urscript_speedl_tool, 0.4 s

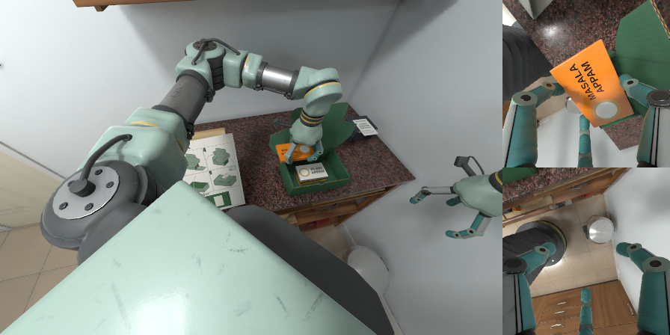R 526 458 164, 1 100 0, 83 0 -56, 101, tips 0 -59 147, 51 29 147, -51 29 146. L 161 458 370, -1 100 0, -18 0 98, 80, tips 0 61 146, 34 -24 146, -36 -24 146. Base. Head 37 55. Camera 1485, 0 82 57, 100 0 0

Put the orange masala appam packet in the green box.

speedl(in_tool([0.000, 0.000, 0.000, 0.00, 0.00, 0.00]), a=5) # right
rq_move(72) # right
set_thumb([0.000, 0.000, 0.000]) # right
set_index([0.000, 0.000, 0.000]) # right
set_middle([0.000, 0.000, 0.000]) # right
speedl(in_tool([-0.204, -0.010, 0.172, 0.00, 0.00, 0.00]), a=5) # left
rq_move(138) # left
set_thumb([0.000, 0.000, 0.000]) # left
set_index([0.000, 0.000, 0.000]) # left
set_middle([0.000, 0.000, 0.000]) # left
set_base([0.000, 0.000, 0.000])
set_head([0.00, 0.00])
